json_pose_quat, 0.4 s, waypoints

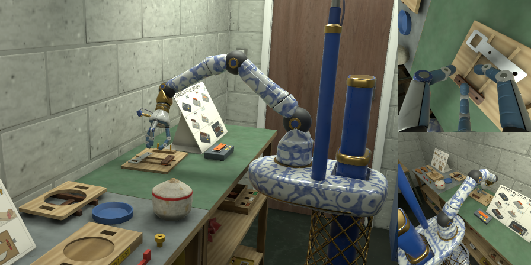R 602 181 88, -5 57 -82, 8 -81 -58, 40, tips 0 -28 147, 24 14 147, -24 14 147. Base. Camera -245 1772 619, 36 -90 -26, -92 -38 3
{"arm": {"position": [0.602, 0.181, 0.088], "rotation": [0.303, -0.952, -0.048, 0.013], "gripper": 0.040, "thumb": [0.000, -0.028, 0.147], "index": [0.024, 0.014, 0.147], "middle": [-0.024, 0.014, 0.147]}, "base": [0.000, 0.000, 0.000]}

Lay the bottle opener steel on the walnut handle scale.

{"arm": {"position": [0.661, 0.190, 0.073], "rotation": [0.324, -0.946, -0.001, 0.004], "index": [0.025, 0.014, 0.147]}}
